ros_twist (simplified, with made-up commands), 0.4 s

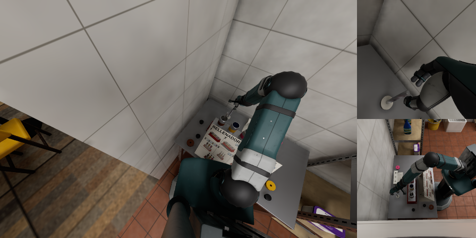R 661 -112 171, 0 0 -100, 98 -21 0, 34, tips 15 22 124, 24 72 125, 7 72 125. Base. Camera 6 189 931, 49 12 -86, 24 -97 0

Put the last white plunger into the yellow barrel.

twist: {linear: {x: -0.003, y: 0.000, z: -0.018}, angular: {x: 0.00, y: 0.00, z: 0.00}}
gripper: {position: 0.035}
thumb: {thumb_x: 0.000, thumb_y: 0.000, thumb_z: 0.000}
index: {index_x: 0.000, index_y: 0.000, index_z: 0.000}
middle: {middle_x: 0.000, middle_y: 0.000, middle_z: 0.000}
cmd_vel: {linear: {x: 0.000, y: 0.000}, angular: {z: 0.000}}
